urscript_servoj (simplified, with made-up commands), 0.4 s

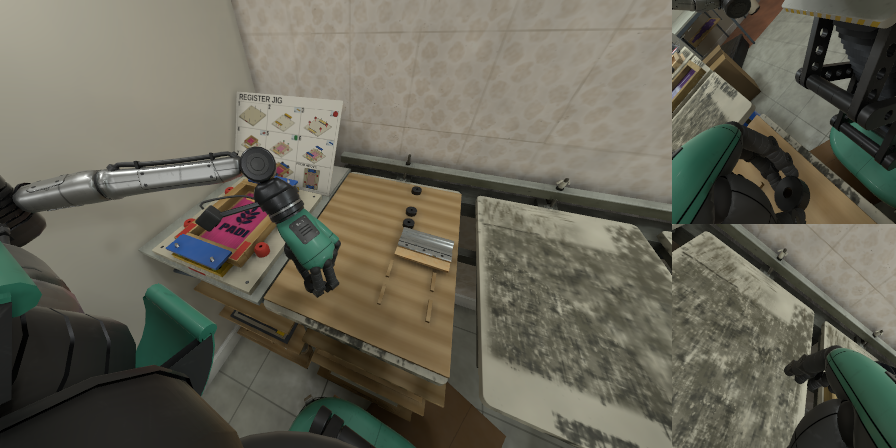R joints 11 41 17 127 43 -94 13, 442 -333 955, 2 -2 -100, 100 -1 2, 96, tips 15 -12 123, 21 106 124, 4 106 125, -13 107 122, -28 104 102. L joints 113 90 -112 134 119 -69 -67, 282 233 916, -1 0 -100, 23 97 -1, 22, tips 15 -28 124, 25 -66 125, 6 -64 125, -10 -43 55, -22 -42 50. Torso joints 230. Base. Head 30 38. Camera 119 71 1286, 60 38 -71, 50 -87 -5
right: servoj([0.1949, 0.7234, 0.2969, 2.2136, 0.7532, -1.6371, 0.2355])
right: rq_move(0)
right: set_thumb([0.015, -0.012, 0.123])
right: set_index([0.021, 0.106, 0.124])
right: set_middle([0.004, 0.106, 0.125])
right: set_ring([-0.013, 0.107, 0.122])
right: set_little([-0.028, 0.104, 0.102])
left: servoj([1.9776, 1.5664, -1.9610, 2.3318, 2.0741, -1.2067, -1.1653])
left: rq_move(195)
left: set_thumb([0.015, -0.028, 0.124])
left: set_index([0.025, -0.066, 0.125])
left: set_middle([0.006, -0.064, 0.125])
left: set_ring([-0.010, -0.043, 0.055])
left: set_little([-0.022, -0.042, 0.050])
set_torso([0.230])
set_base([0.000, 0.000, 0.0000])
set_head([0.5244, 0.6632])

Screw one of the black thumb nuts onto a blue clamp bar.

right: servoj([0.1969, 0.7165, 0.2972, 2.2135, 0.7487, -1.6406, 0.2310])
left: servoj([2.3538, 1.5652, -2.3389, 2.3296, 2.0740, -1.2080, -1.1663])
left: rq_move(234)
left: set_thumb([0.019, -0.062, 0.110])
left: set_index([0.021, -0.047, 0.118])
left: set_middle([0.005, -0.048, 0.117])
left: set_ring([-0.011, -0.042, 0.056])
left: set_little([-0.022, -0.042, 0.051])
set_base([0.000, 0.000, 0.0002])
set_head([0.5254, 0.6631])
